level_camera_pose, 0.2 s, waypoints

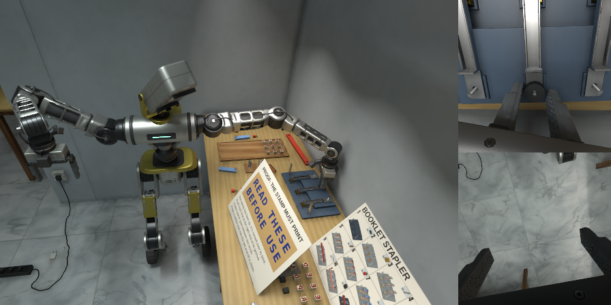R -562 685 700, 0 100 0, 99 0 16, 110. L 483 949 962, 0 100 0, 8 0 100, 31. Base. Camera 1009, 2 63 78, 100 -4 0
R359671425500600500599500516110 L621737491500600500508500600031 B500500500

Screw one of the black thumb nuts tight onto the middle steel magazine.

L621737491500600500465500594031
